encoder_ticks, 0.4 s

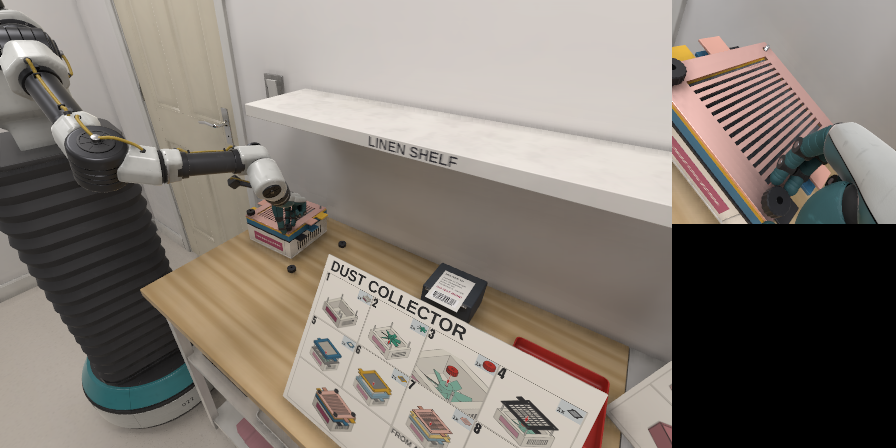R joints -4 62 79 91 -54 -52, 385 -543 116, 0 -1 -100, 86 51 0, 30, tips 15 24 124, 24 69 125, 6 69 125, -10 40 66, -21 39 60. Torso joints 450. Base. Camera -52 -1222 647, 56 61 -55, 73 -68 -1
1998,2755,2949,3086,1432,1460,30,15,24,124,24,69,125,6,69,125,-10,40,66,-21,39,60,450,0,0,2048

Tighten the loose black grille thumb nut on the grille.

2236,2656,2733,3038,1108,1094,22,15,30,125,24,68,126,6,67,126,-10,40,65,-21,39,60,450,0,0,2048
